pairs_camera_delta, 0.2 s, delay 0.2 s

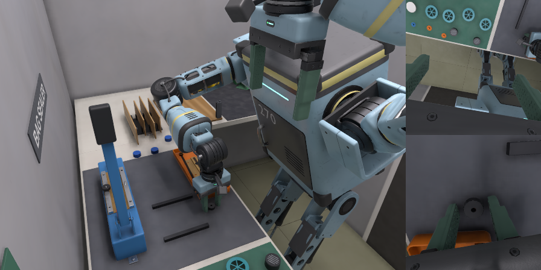R 28 226 950, 1 85 53, -85 29 -45, 39. L 113 -62 450, 1 85 52, -37 -48 79, 110. Base. Camera 1529, -1 -85 -53

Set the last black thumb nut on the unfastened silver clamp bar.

R: position x=+0 y=+0 z=+0 rotation rx=+0.0 ry=+0.1 rz=+0.0 grip=-39 | L: position x=+0 y=+0 z=+0 | base forward=+0 left=+0 turn_left=+0.0
